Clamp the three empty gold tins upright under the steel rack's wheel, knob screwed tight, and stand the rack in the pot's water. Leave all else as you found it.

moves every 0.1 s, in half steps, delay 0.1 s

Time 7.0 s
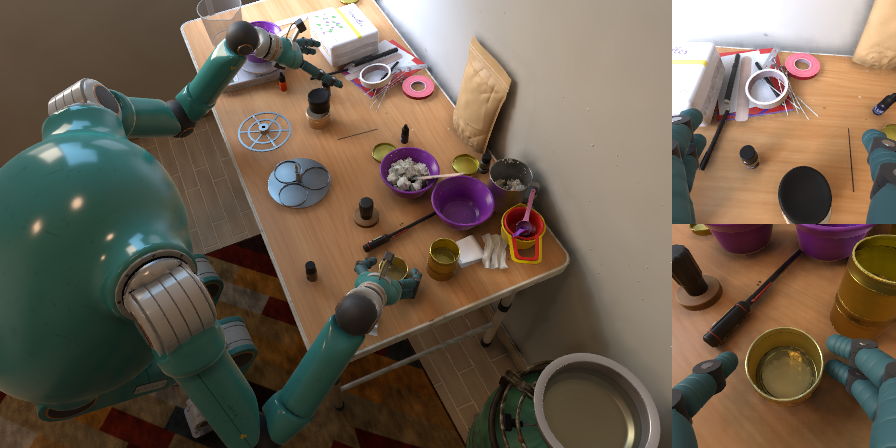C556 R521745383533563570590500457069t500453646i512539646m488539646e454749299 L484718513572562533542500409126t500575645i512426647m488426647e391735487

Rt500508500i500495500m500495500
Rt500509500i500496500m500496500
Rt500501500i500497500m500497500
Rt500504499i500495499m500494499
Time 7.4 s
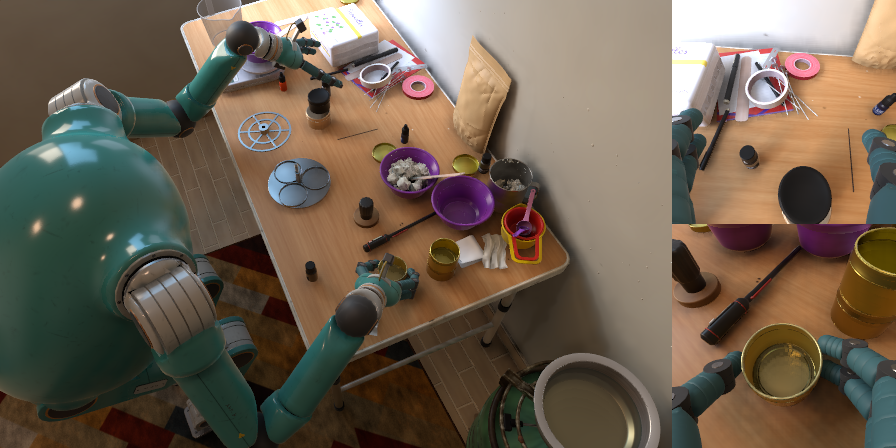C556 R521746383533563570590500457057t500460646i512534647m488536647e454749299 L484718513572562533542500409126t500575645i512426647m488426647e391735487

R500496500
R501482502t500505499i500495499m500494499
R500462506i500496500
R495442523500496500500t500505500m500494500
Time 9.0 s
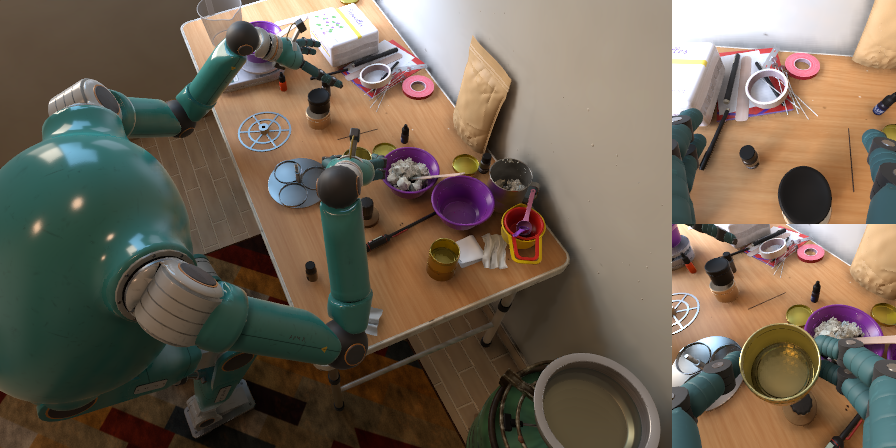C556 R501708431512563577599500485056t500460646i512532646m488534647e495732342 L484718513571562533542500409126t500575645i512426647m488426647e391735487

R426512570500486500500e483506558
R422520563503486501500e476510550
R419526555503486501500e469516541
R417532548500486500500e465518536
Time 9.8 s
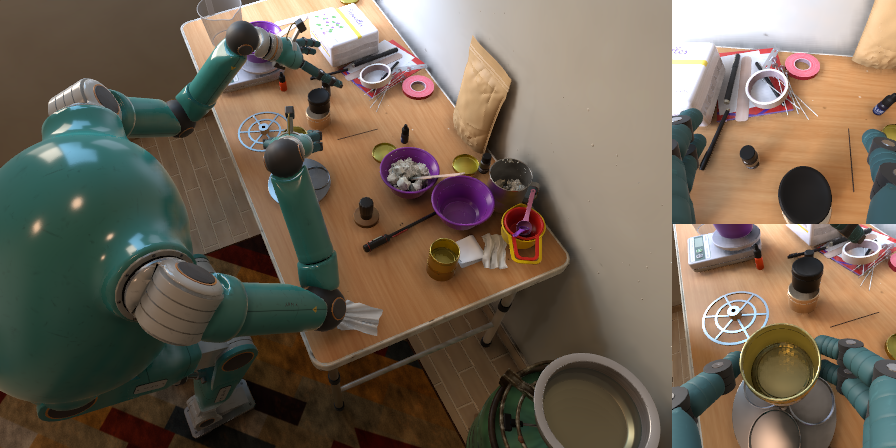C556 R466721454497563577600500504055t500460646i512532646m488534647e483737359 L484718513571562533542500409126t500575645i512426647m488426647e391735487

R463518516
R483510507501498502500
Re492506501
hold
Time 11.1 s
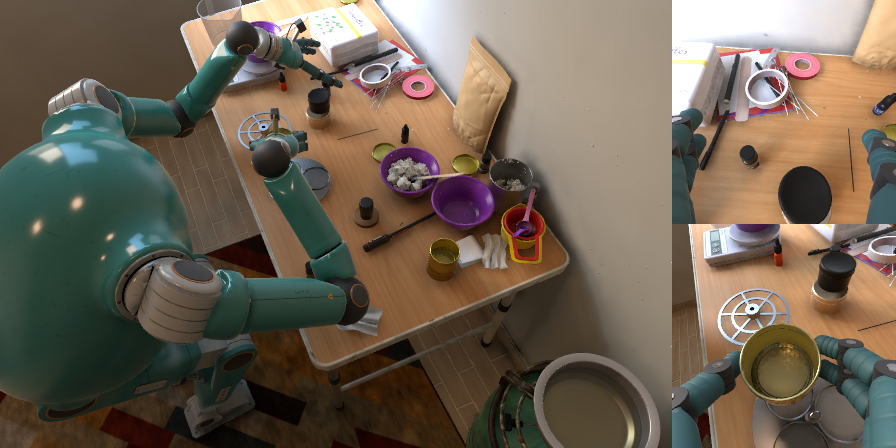C556 R461723457495563578600500507055t500460646i512532646m488534647e501721356 L484718513572562533542500409126t500575645i512426647m488426647e391735487

hold
hold
hold
R503516497497500499500
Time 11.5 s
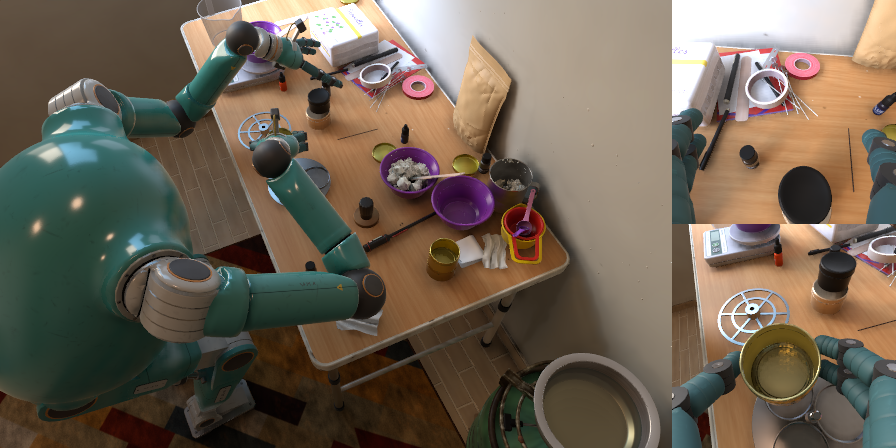C556 R461723457494563577600501507055t500460646i512532646m488534647e504717356 L484718513572562533542500409126t500575645i512426647m488426647e391735487

R505534496496500499500
R507556496496500499500
R504570494496500499500
R503568495
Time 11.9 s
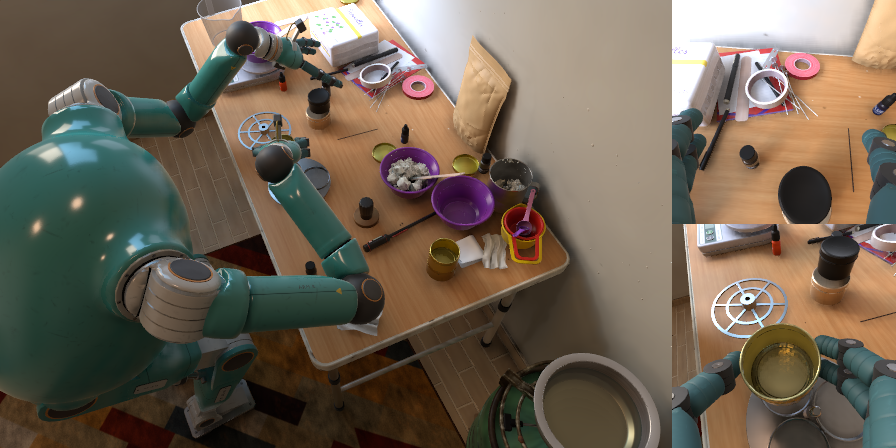C556 R462733456495565576600500507055t500460646i512532646m488534647e502721352 L484718513572562533542500409126t500575645i512426647m488426647e391735487

R501556497
R500540500
R500526500
R500512500
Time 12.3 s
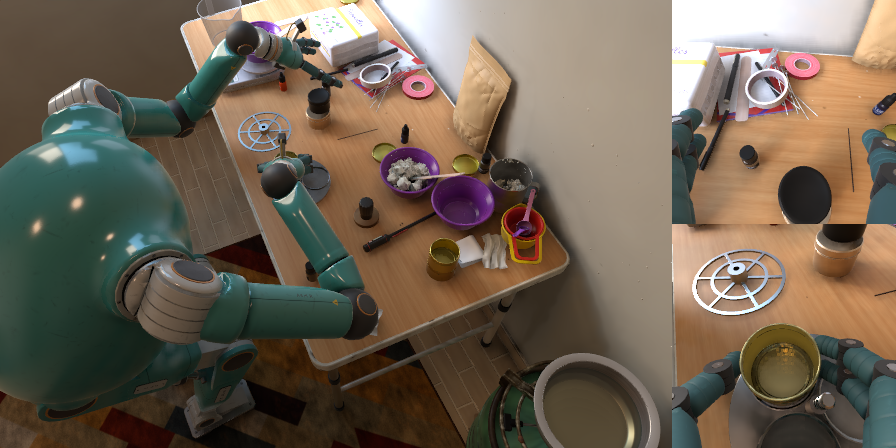C556 R462744455495566575600500507055t500460646i512532646m488534647e500725348 L484718513572562533542500409126t500575645i512426647m488426647e391735487

hold
R500502500
hold
Rt500504500i500498500m500496499
R500500500t500501500i500499500m500499500
Rt500499500i500501500m500501500
R500498500t500498500i500502500m500502500
R500494500t500497500i500504500m500503500
R501480496t500496500i500505500m500505500
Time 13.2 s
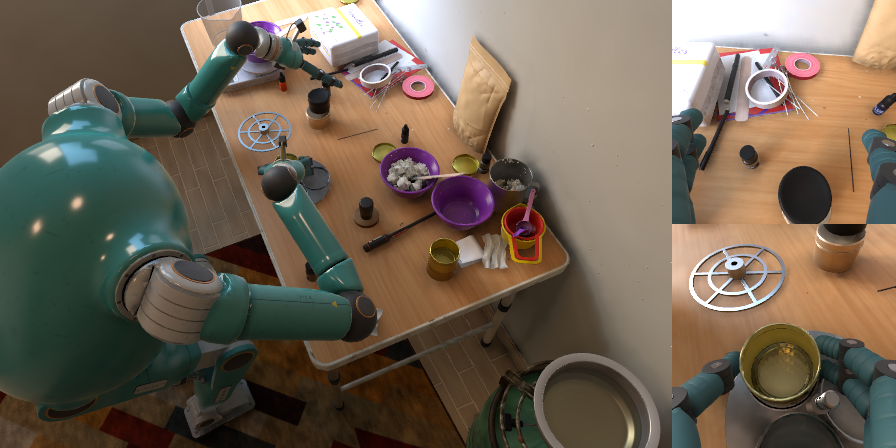C556 R462744455495566575600500507059t500458646i512533646m488535647e500725348 L484718513572562533542500409126t500575645i512426647m488426647e391735487

R503462491t500489500i500515500m500514500
R518446477t500482500i500522500m500521500
R535438464500502500500t500483500i500521500m500520500
R556444451500504500500t500491499 L500500500
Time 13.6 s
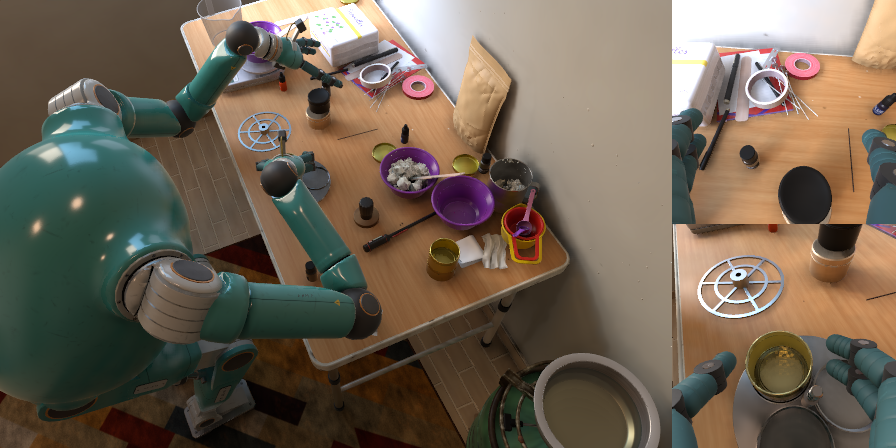C556 R465735452495566575600500506090t500444646i512551647m488551647e504719346 L484718513572562533542500409126t500575645i512426647m488426647e391735487

R570458442500506500500
R577470438500508500500
R578474437501506502500
R578478437500506500500
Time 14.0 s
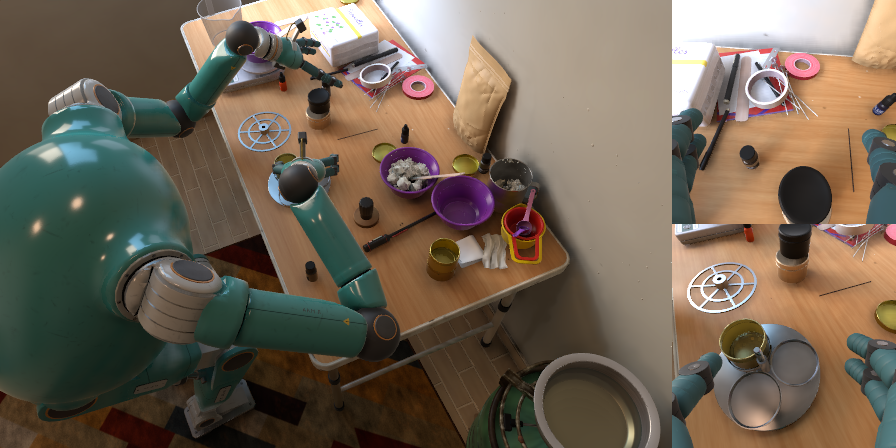C556 R480726439499566575600500502103t500439645i512559647m488560647e510710327 L484718513572562533542500409126t500575645i512426647m488426647e391735487

R580482436502506499500
R580488436502506499500
R582494436500508500500e491442406
R580496436500508500500
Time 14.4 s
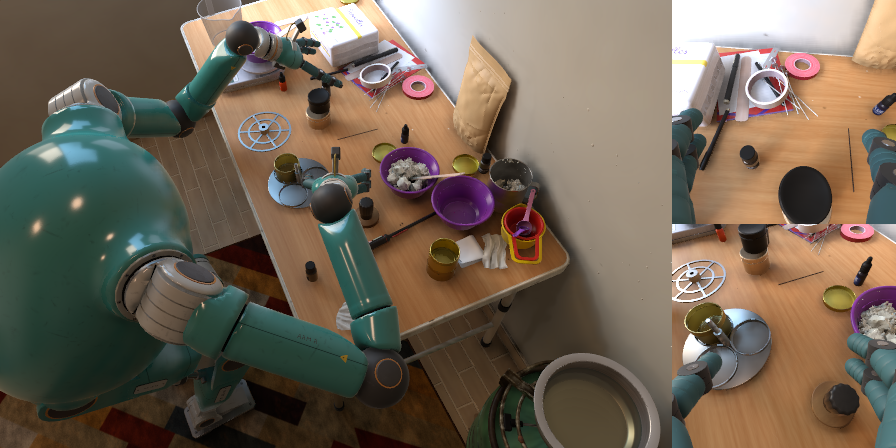C556 R497722424502565576600500497104t500439645i512560647m488560647e510699306 L484718513572562533542500409126t500575645i512426647m488426647e391735487

R582498436500508500500
R582502434502506499500
R580502434502506499500
R580500434500506500500
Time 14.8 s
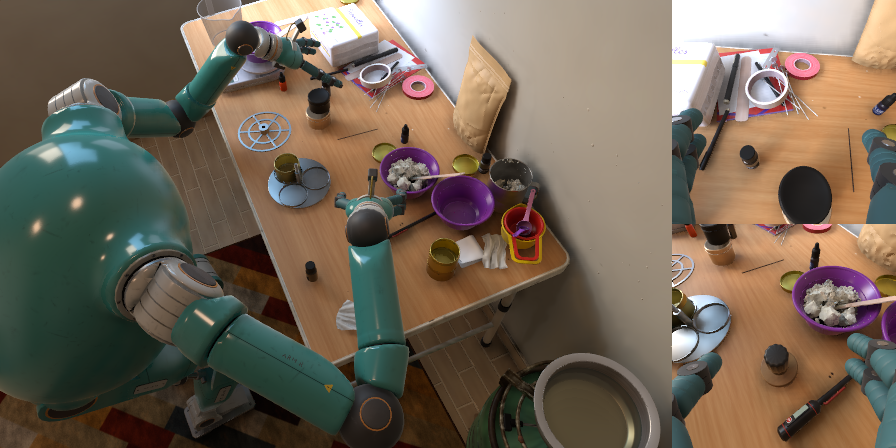C556 R515722410506564576600500492104t500439645i512560647m488560647e504686289 L484718513572562533542500409126t500575645i512426647m488426647e391735487

R582500436500508500500
R582502436500508500500
R580504434500506500500
R577506438502506499500
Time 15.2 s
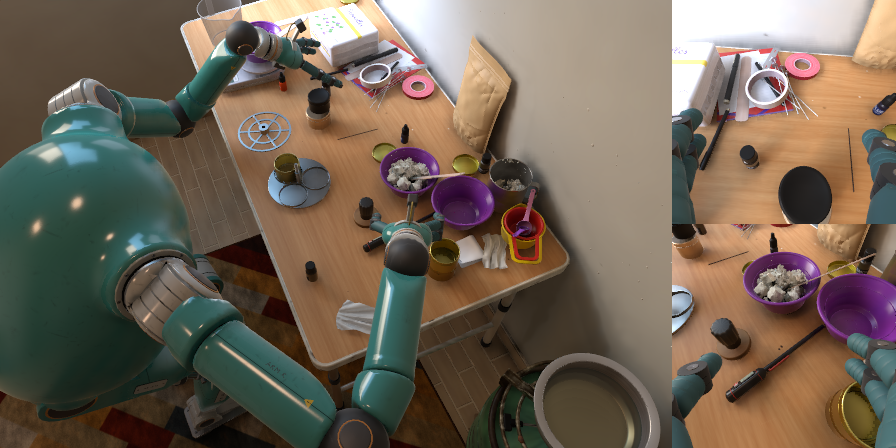C556 R533722396510564576599500487104t500439645i512560647m488560647e499677281 L484718513572562533542500409126t500575645i512426647m488426647e391735487

R570510444502506499500
R552514458500504500500
R531514473
R513508487500502500500
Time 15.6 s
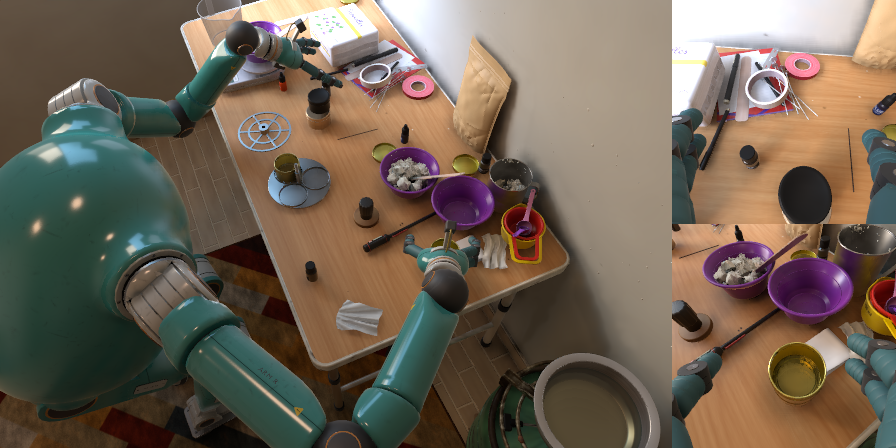C556 R546724385513563576599500483104t500439645i512560647m488560647e497678279 L484718513572562533542500409126t500575645i512426647m488426647e391735487

R503502497
hold
hold
R501518510t500512501i500492500m500493500
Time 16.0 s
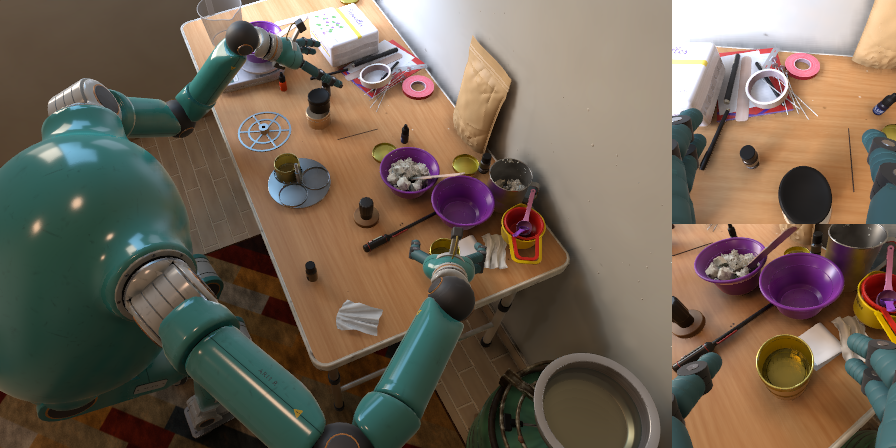C556 R547725384513563576598500483104t500439645i512560647m488560647e497678279 L484718513572562533542500409126t500575645i512426647m488426647e391735487

R502534518t500516501i500488500m500489500
R502542518t500513500i500488500m500489500
R502540512t500505500i500488500m500489500
R500532506i500488500m500489500
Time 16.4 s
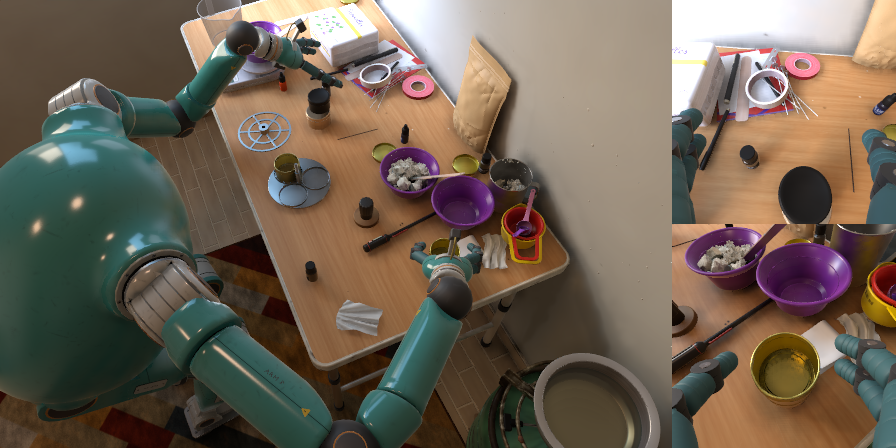C556 R547733387513563576598500483077t500453646i512546647m488548647e498685281 L484718513571562533542500409126t500575645i512426647m488426647e391735487

R499520503t500502500i500488500m500489500
R500510500t500505500i500495500m500489500
Rt500508500i500495500m500495500
Rt500509500i500496500m500495500
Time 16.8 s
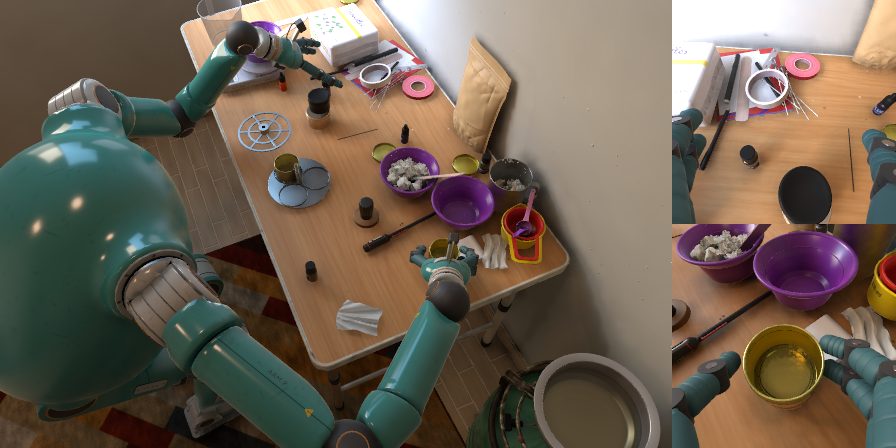C556 R547736388513563576598500483062t500457646i512537647m488536647e498687282 L484718513572562533542500409126t500575645i512426647m488426647e391735487

Rt500501500i500497500
Rt500503499i500495499m500494499
R500496500t500503499i500495499m500494499
R501482502t500506499i500495499m500494499
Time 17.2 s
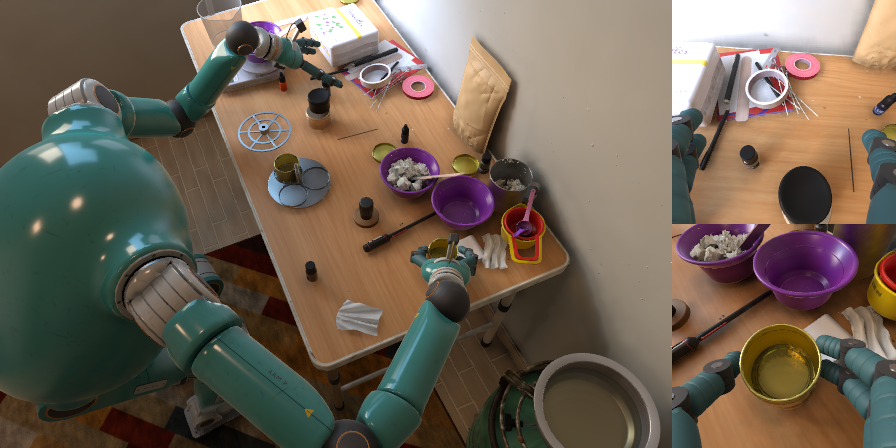C556 R547735388513563576598500482056t500460645i512533646m488534647e498687282 L484718513572562533542500409126t500575645i512426647m488426647e391735487

R494466506500496500500
R473462526500486500500
R448466548500478500500
R434480563500472500500e520518529
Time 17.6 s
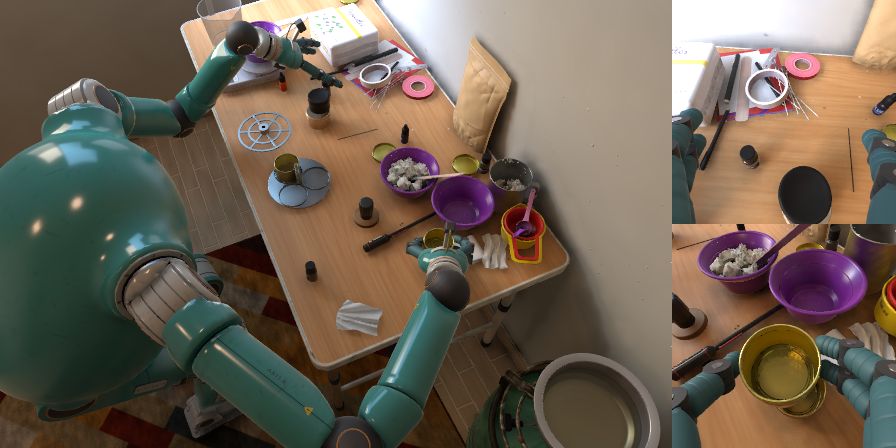C556 R541728393506563577600500491056t500460645i512532646m488534647e500686284 L484718513572562533542500409126t500575645i512426647m488426647e391735487

R427490568500466500500e526524542
R424494571500466500500e527534550
R422492571500466500500
R424494571500466500500
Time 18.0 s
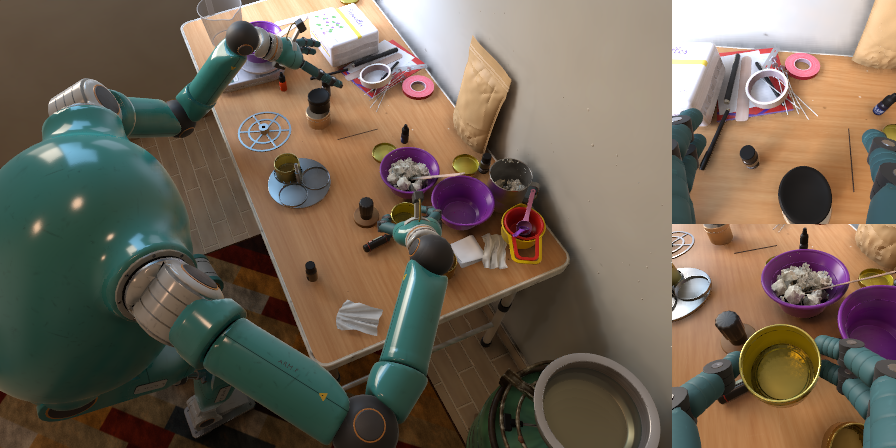C556 R525726408487564576599500517056t500460645i512532646m488534647e506692294 L484718513571562533542500409126t500575645i512426647m488426647e391735487

R424494571500466500500
R424494571500466500500
R426494570501466502500
R426494570501466502500
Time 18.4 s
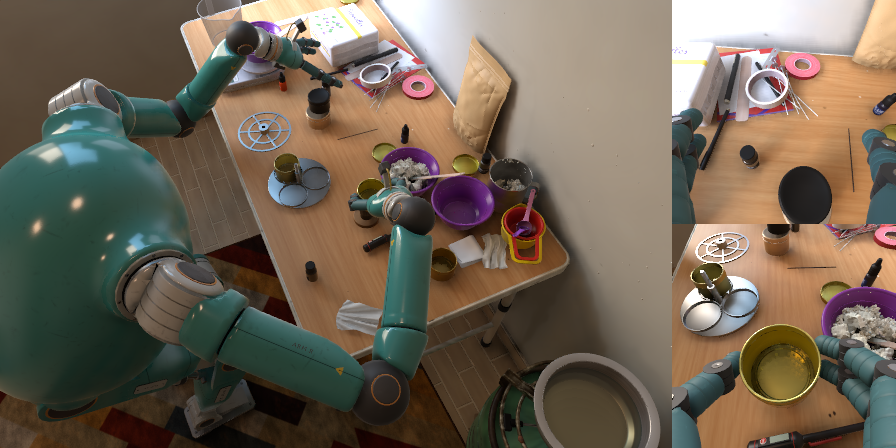C556 R508725424468564570591500541056t500460645i512532646m488534647e511700311 L484718513571562533542500409126t500575645i512426647m488426647e391735487

R424494571500468500500
R422492571500468500500
R424492571500468500500
R429494567502468499500
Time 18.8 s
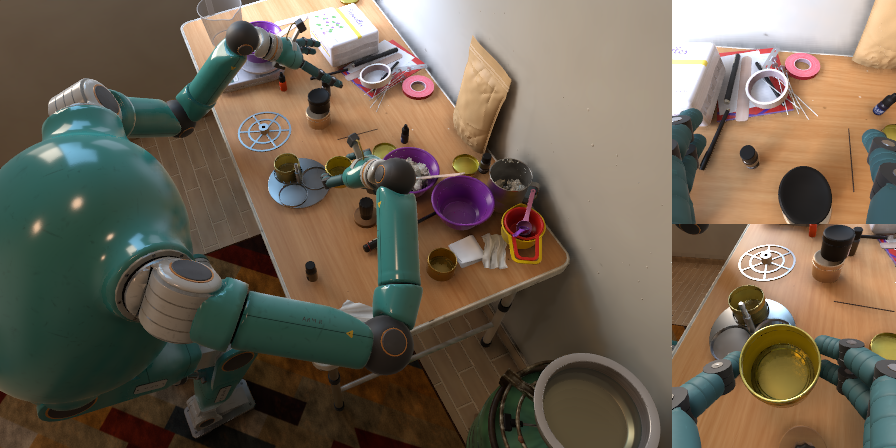C556 R491724439451564560578500563056t500460645i512532646m488534647e513704332 L484718513571562533542500409126t500575645i512426647m488426647e391735487

R434496561500470500500
R448496548500478500500
R468496531500486500500
R485498513
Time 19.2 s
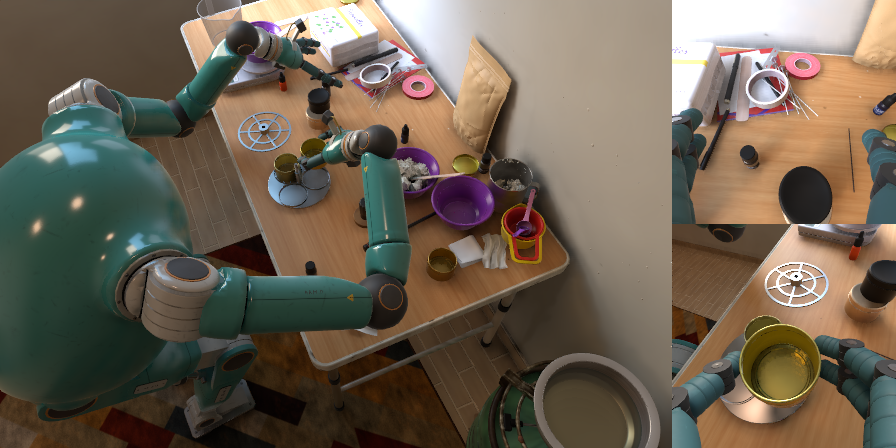C556 R479723450442564551566500575056t500460645i512532646m488534647e512705348 L484718513571562533542500409126t500575645i512426647m488426647e391735487

hold
hold
hold
R501516502
R501536504
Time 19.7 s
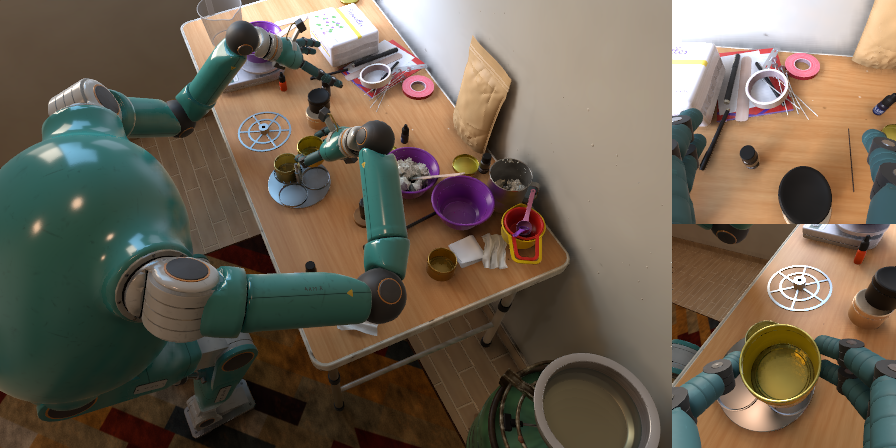C556 R479723450442564550565500576056t500460645i512532646m488534647e511705348 L484718513572562533542500409126t500575645i512426647m488426647e391735487

R501558504499500498500e493518498
R501574502
R502570499
R500558500
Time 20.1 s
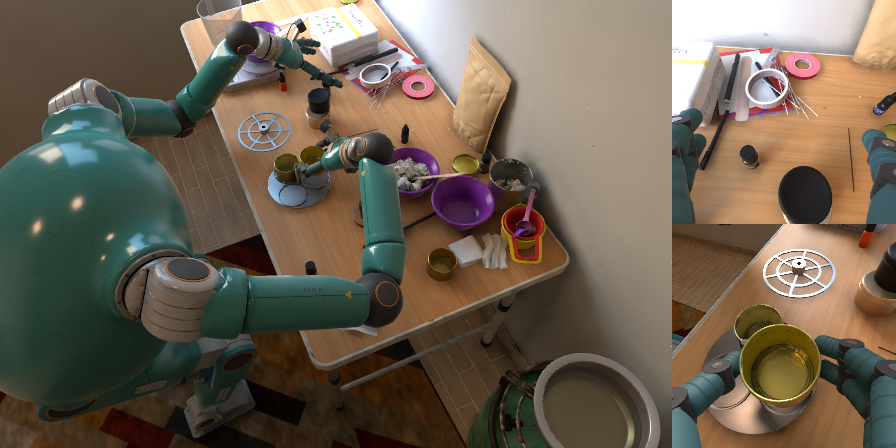C556 R479736451442564550565500576056t500460645i512532646m488534647e509711348 L484718513572562533542500409126t500575645i512426647m488426647e391735487

R500540500
R500526500
R500512500
R500504500
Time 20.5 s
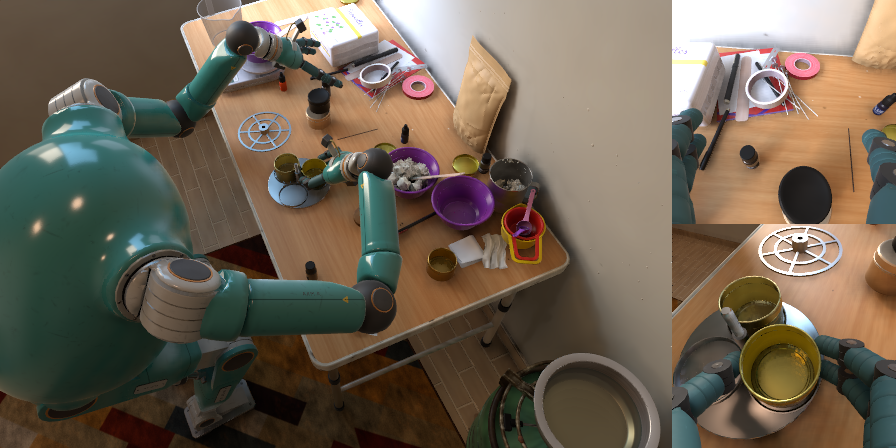C556 R479744451442564550565500576056t500460645i512532646m488534647e508714347 L484718513572562533542500409126t500575645i512426647m488426647e391735487

R500502500497500499500
hold
hold
Rt500504500i500497500m500496500
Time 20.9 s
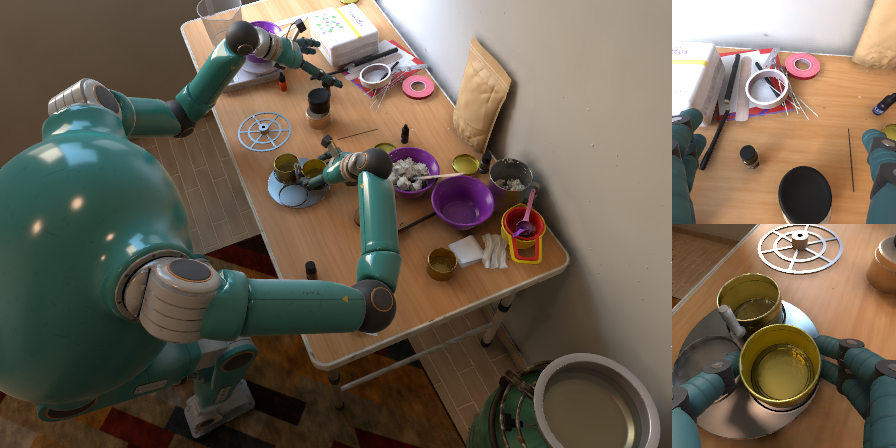C556 R479744451442565550566500576056t500460645i512532646m488534647e508713348 L484718513572562533542500409126t500575645i512426647m488426647e391735487

R500500500t500501500i500499500m500499500
R500498500t500499500i500501500m500501500
R500494500t500498500i500502500m500502500
R503480497t500497500i500504500m500504500
R510462493501502502500t500496500i500505500m500505500
R523448480501510502500t500489500i500515500m500514500
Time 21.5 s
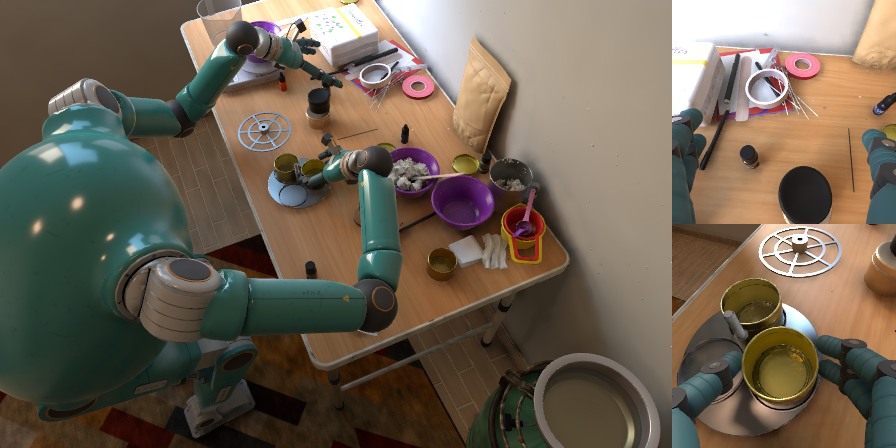C556 R480740450442565550566500575063t500457645i512536646m488537647e509711347 L484718513572562533542500409126t500575645i512426647m488426647e391735487

R535444466500520500500t500482500i500522500m500521500
R544456454500528500500t500484500i500521500m500519500
R547472451500532500500t500491500
R547482449500536500500
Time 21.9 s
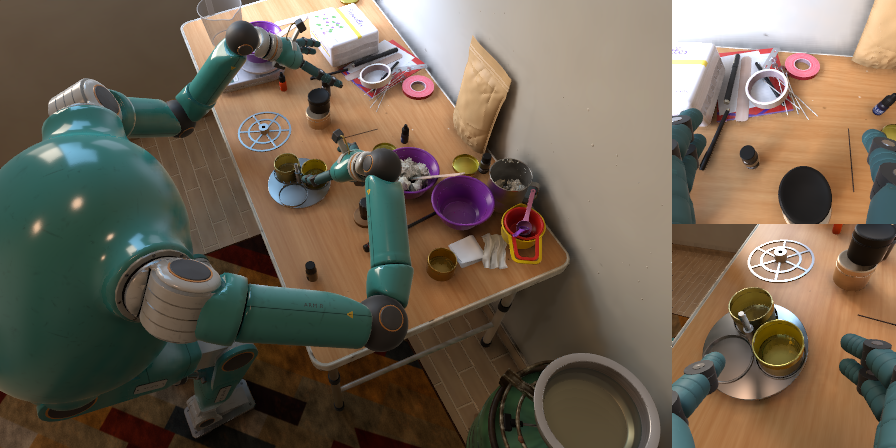C556 R489730441453565560579500561102t500439646i512558647m488558647e512706333 L484718513572562533542500409126t500575645i512426647m488426647e391735487

R547484449501536502500
R547488451501536502500
R547490451500536500500
R547492451502536499500
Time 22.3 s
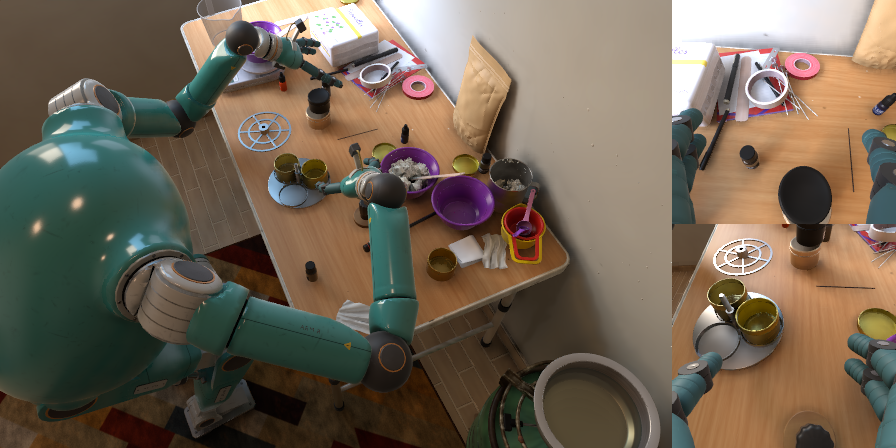C556 R500727431471564571593500537103t500439646i512560646m488559647e512702315 L484718513572562533542500409126t500575645i512426647m488426647e391735487

R547494451502536499500
R547496451500536500500
R549496451500536500500e485464442
R549500449500536500500e484462442
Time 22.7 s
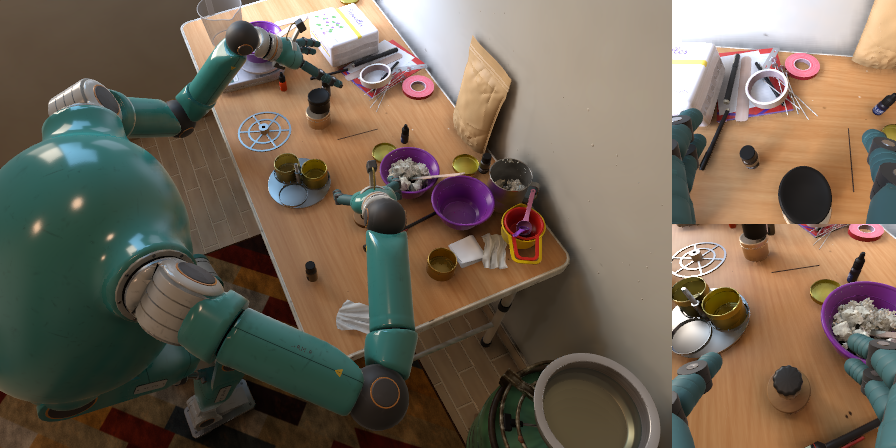C556 R511726420492564577599500510104t500439646i512560646m488559647e508696301 L484718513572562533542500409126t500575645i512426647m488426647e391735487

R547502449500536500500
R547504451500536500500
R548504453500536500500
R547506451500536500500
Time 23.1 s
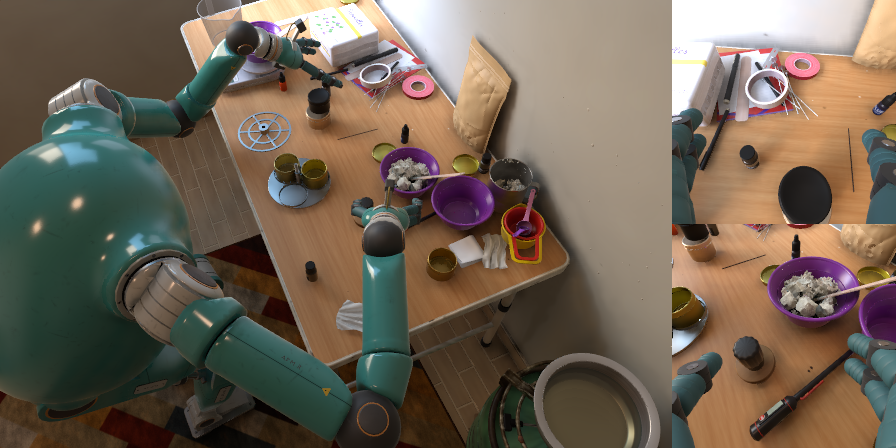C556 R521727409513563576599500483104t500439646i512560646m488559647e504689290 L484718513572562533542500409126t500575645i512426647m488426647e391735487

R547508451500536500500
R548512453500536500500
R548514453500536500500
R548514453499538498500
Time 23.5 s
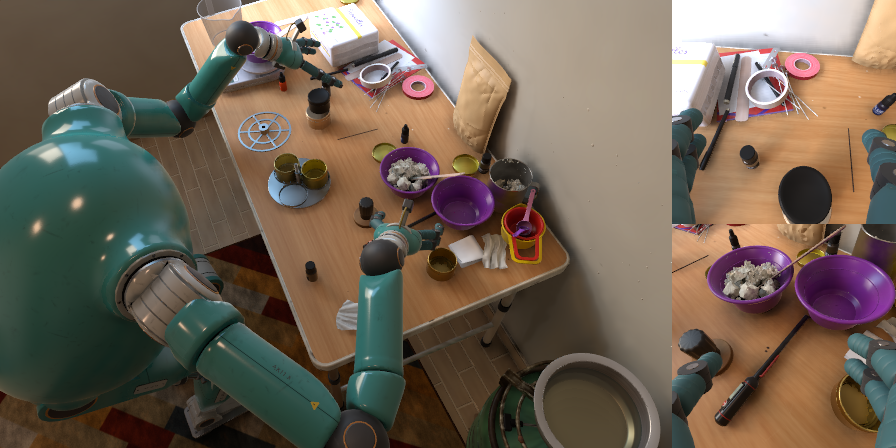C556 R532729398533563570590501457104t500439646i512560646m488559647e500687284 L484718513572562533542500409126t500575645i512426647m488426647e391735487

R546516454499538498500
R545518456502534499500
R542516459502532499500
R530512469500526500500
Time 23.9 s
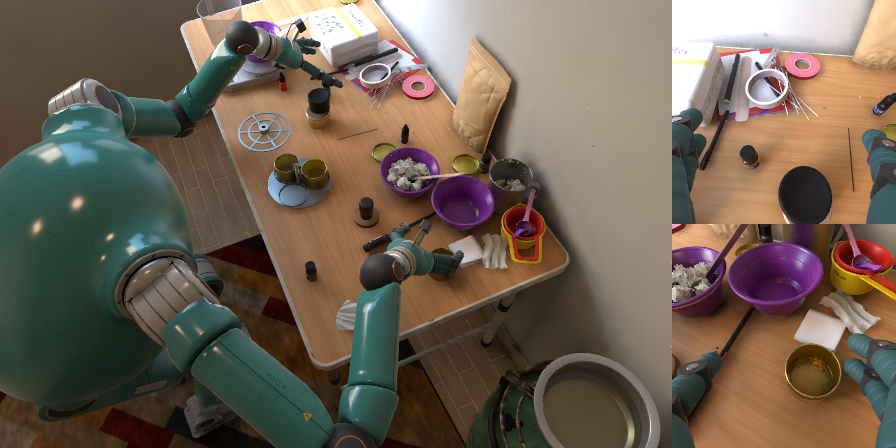C556 R542732388550563560576501435104t500439646i512560646m488559647e497690281 L484718513572562533542500409126t500575645i512426647m488426647e391735487

R519508481500516500500
R510504491499508498500
hold
hold
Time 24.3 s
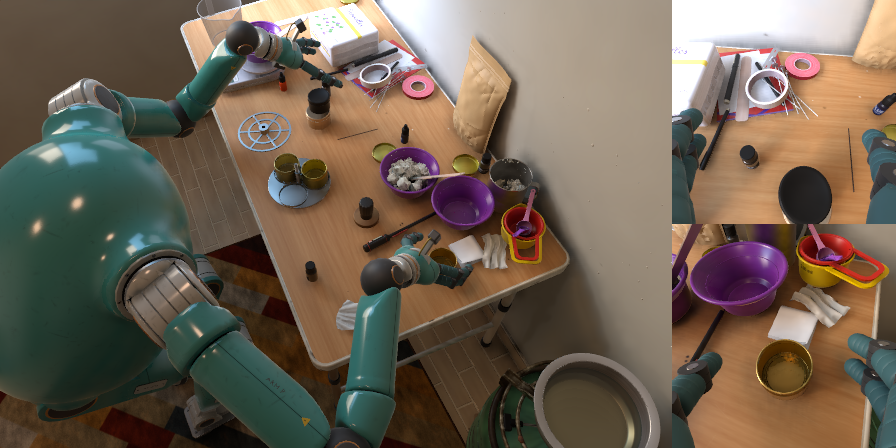C556 R545734385555562555571500429104t500439646i512560646m488559647e496692280 L484718513572562533542500409126t500575645i512426647m488426647e391735487

R500500500
R501504502t500505499i500495500m500497499 L497502499t500496500i500504500m500504500
R504520507t500513499i500487500m500489499 L490506495497500505500t500488500i500512500m500512500e490490514
R507538510t500512500m500489500 L478510490494498513500t500488500i500512500m500512500e480478530
R508546512t500508500i500487500m500487500 L461512483490496520500t500490500i500511500m500511500e474464542
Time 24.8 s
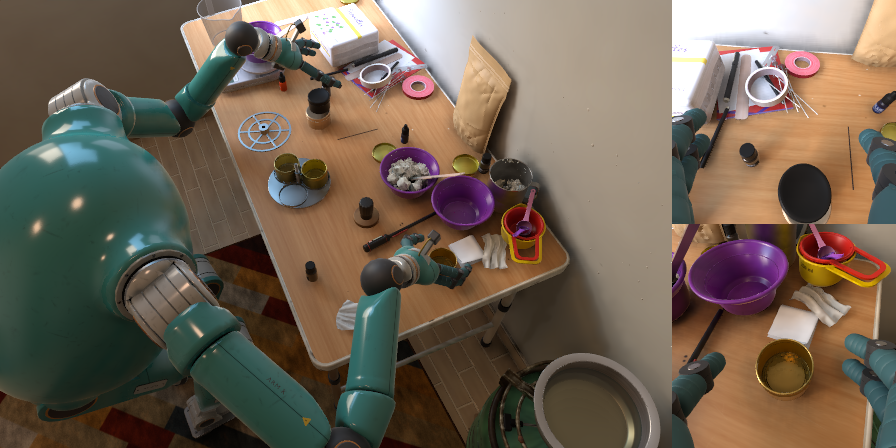C556 R546737386555562555571500429088t500447645i512552646m488553646e496697282 L483719512570564532542500409116t500567646i512434647m488434647e389733490

R507546508t500504500i500488500m500487500 L448516475486496528500t500493500i500511500m500511500e469454548
R504536505t500504500i500488500m500488500 L439516473484496530500t500495500i500511500m500511500e472448549
R501524502t500506500i500490500m500489500 L436514472483496533500t500495500i500511500m500511500e475446546
R500512500t500508500i500495500m500495500 L438516472483496533500t500494500i500511500m500511500e477444541
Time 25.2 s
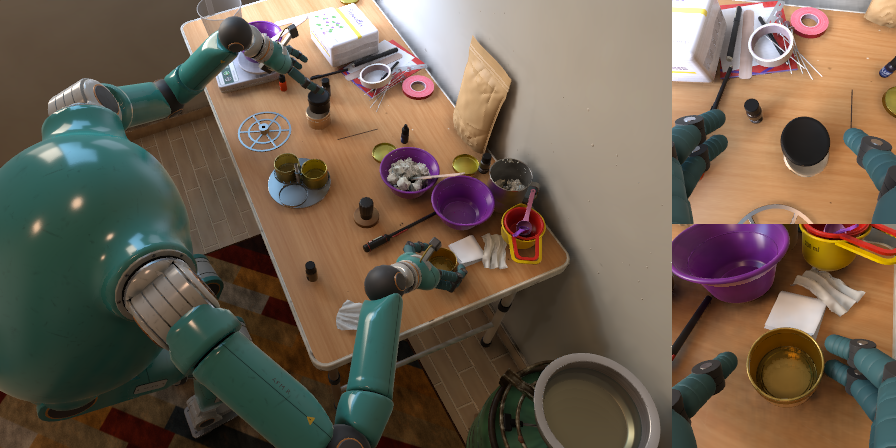C556 R547745388555562555571500429068t500454645i512538646m488539646e495703284 L470722506554579527545500411093t500558646i512448647m488448647e382723501

Rt500509500i500496500m500496500 L441518473483496533500t500492500i500511500m500511500e476444537
Rt500501500i500499500m500499500 L443524472481496533500t500492500i500511500m500511500e477446533
Rt500503500i500495500m500495500 L445530473481496533500t500491500i500511500m500511500e477452526
Rt500504499i500495499m500494499 L448536477481496531500t500491500i500505500m500505500e478456522
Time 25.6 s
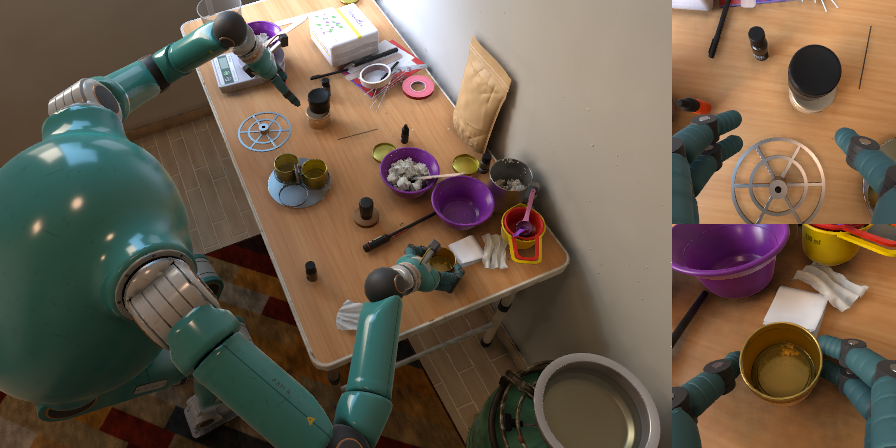C556 R547746388555562555571500429057t500460645i512534646m488535647e495703284 L457727500532593518548500412072t500549646i512461647m488461647e377711508

R500496500i500495499 L451542478481496531500t500491500i500505500m500505500e479458519
R501480502t500506499i500496499m500495499 L455544479483494531500t500491500e482462516
R498462507500498500500i500496500 L461542483484494528500t500500499e487464513
R484450528500494500500t500506500m500495500 L471534488488498521500t500496499i500505499m500505499e492476509
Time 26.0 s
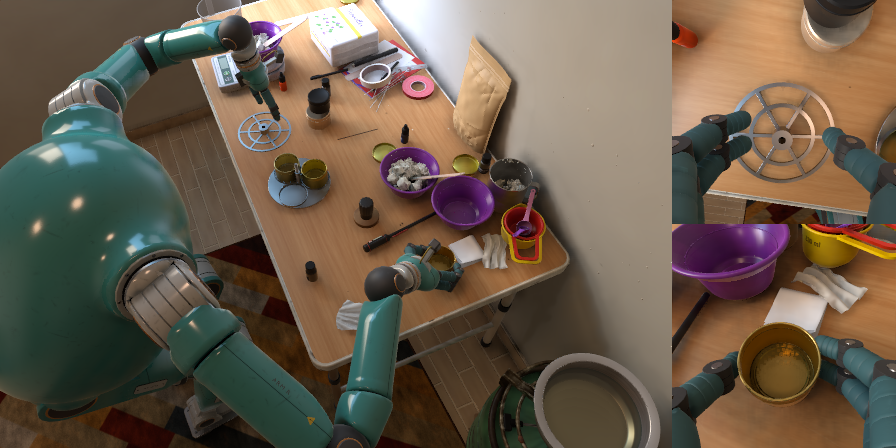C556 R547743388555562556571500430055t500460645i512531646m488533646e496701284 L446736495509599506552500414055t500539646i512466647m488466647e373703511

R468444552500490500500 L482524491492498513500t500499500i500501500m500501500e496486506
R457448570499486503500 L490512495t500495499i500503499m500503499
R452454579501482502500 L498502501498500501500t500497500i500498500m500498500
R445460578500482500500 Lt500497500
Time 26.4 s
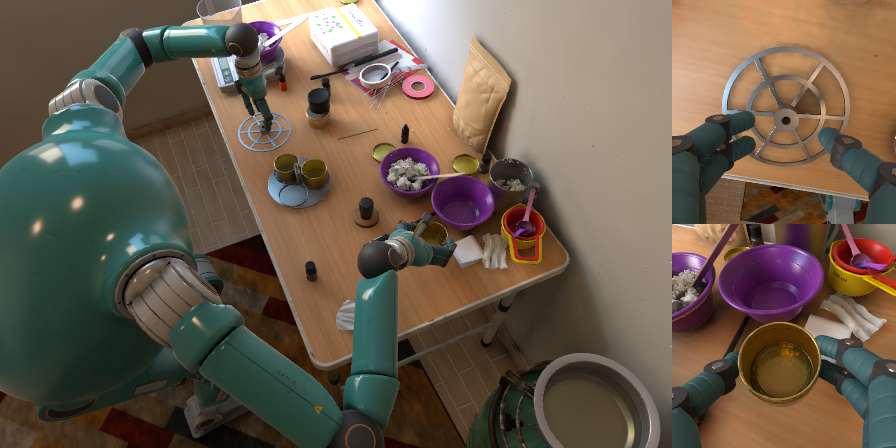C556 R540732400550563560577500436055t500460645i512531647m488533647e502701293 L442741493500600501553500415050t500536645i512469646m488469646e372701512

R438464576500482500500
R433472574500482500500
R426480570500482500500
R420486564500482500500e515518567
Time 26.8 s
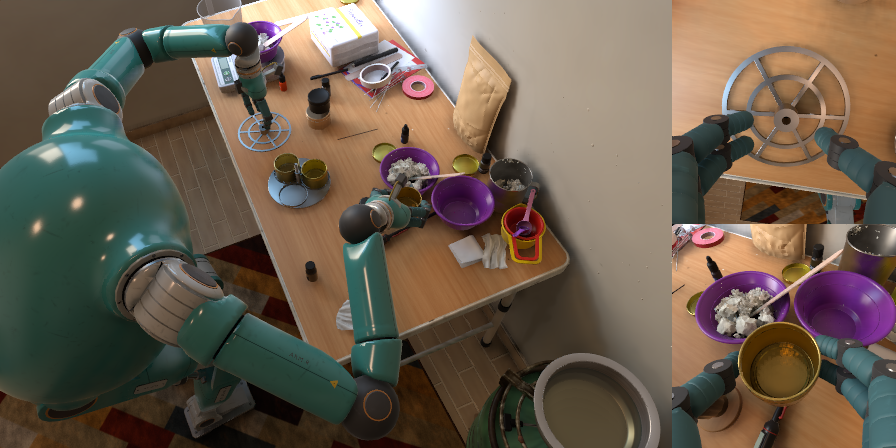C556 R526725417541563566585500447055t500460645i512531647m488533647e508707308 L442741493501600500553500415050t500534645i512467646m488467646e372701512

R414492559500482500500
R410496552500482500500
R407498545501482502500
R405498537503482501500
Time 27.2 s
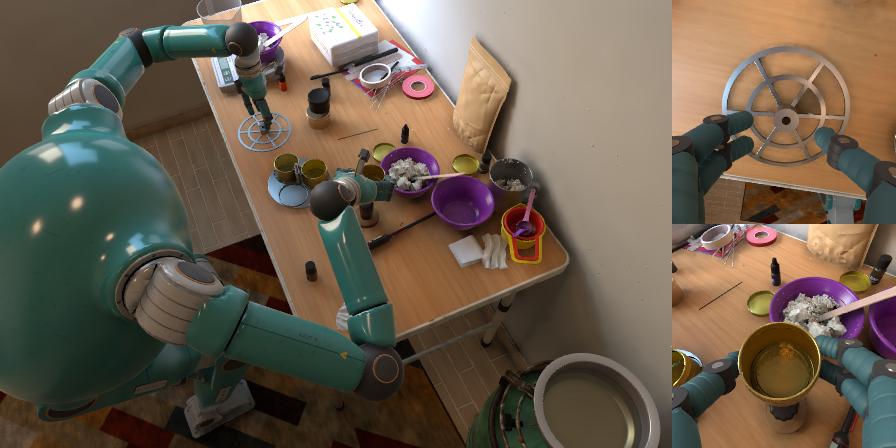C556 R506724430532563571591500459055t500460645i512531647m488533647e509711322 L442741493501600500553500415050t500534645i512467646m488467646e372701512

R401498532500482500500
R399496524500482500500
R399496518500482500500
R401498513500484500500
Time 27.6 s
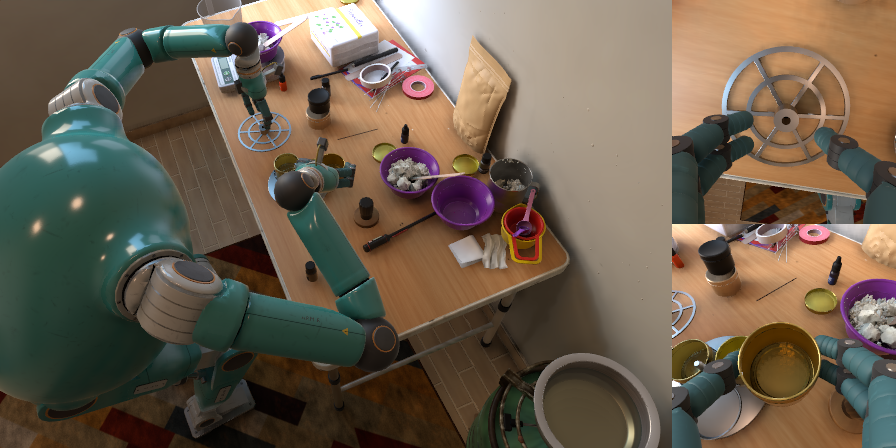C556 R484723436522563575596500471055t500460645i512531647m488533647e507716336 L442741493501600500553500415050t500534645i512467646m488467646e372701512

R408498508500486500500
R430498504501488502500
R456498501501492502500
R480498502500496500500
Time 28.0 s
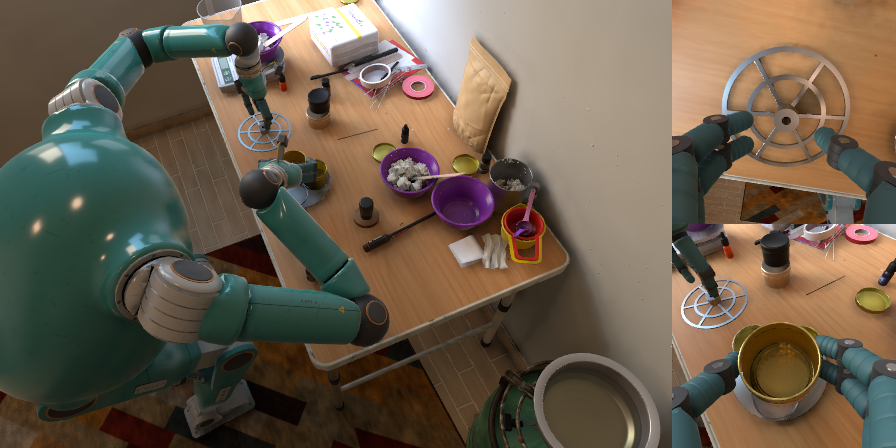C556 R467723438515563577598501481055t500460645i512531647m488533647e504720345 L442741493501600500553500415050t500534645i512467646m488467646e372701512

hold
R500500500
hold
R502504499
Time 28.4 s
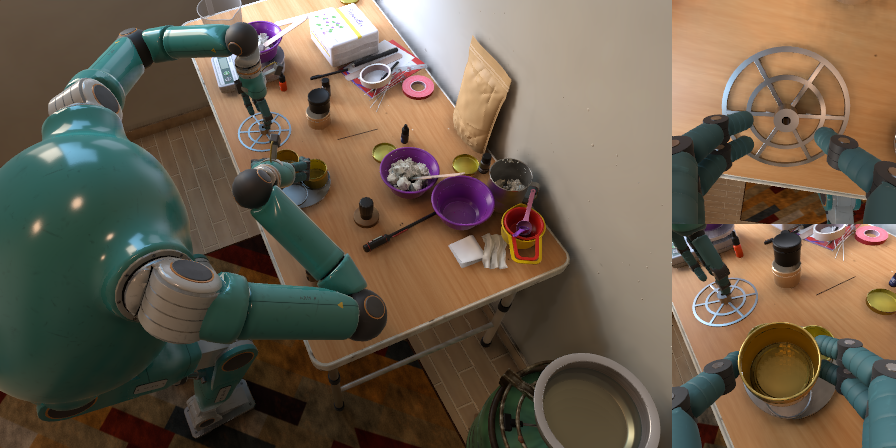C556 R465722438514563577598500482055t500460645i512531647m488533647e504720346 L442741493501600500553500415050t500534645i512467646m488467646e372701512

R502518499498500501500
R504536499
R503560497497500499500
R503578497
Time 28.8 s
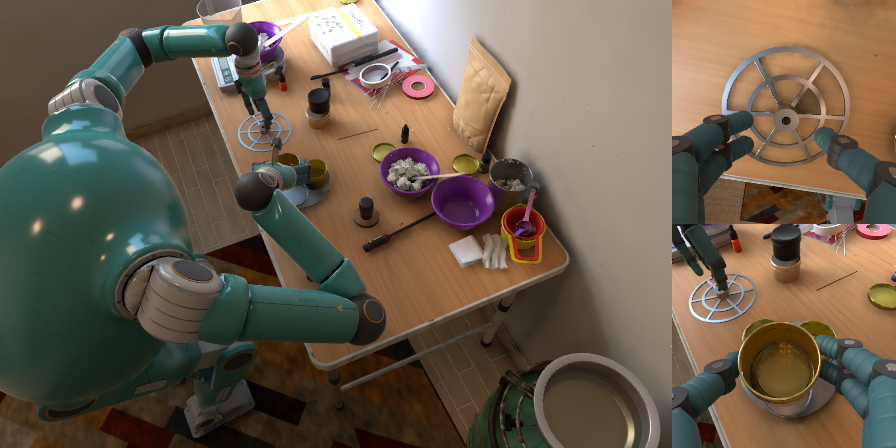C556 R466728438514563576598500482055t500460645i512531647m488533647e502723342 L442741493501600500553500415050t500534645i512467646m488467646e372701512

R501576497498500501500
R501562497
R502540499
R500524500e499502492
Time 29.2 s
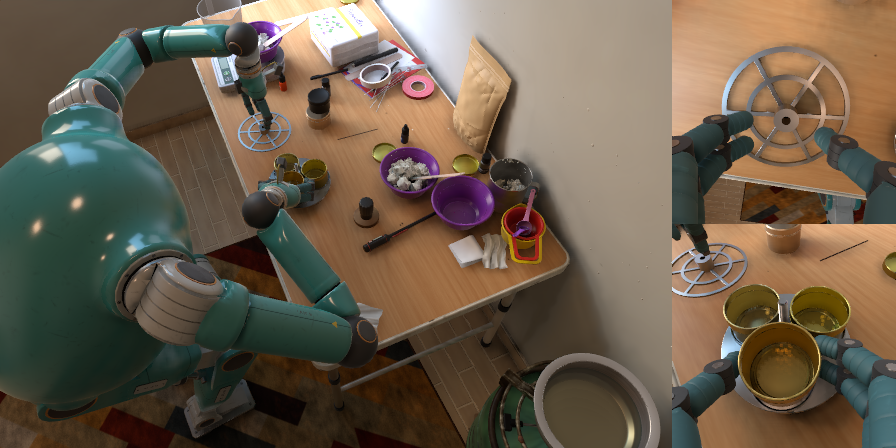C556 R466743438514565575598500482055t500460645i512531647m488533647e499728335 L442741493501600500553500415050t500534645i512467646m488467646e372701512

hold
R500502500
hold
hold
R500500500t500503500i500498500m500497500 L501514497t500492500i500508500m500508500e499492503
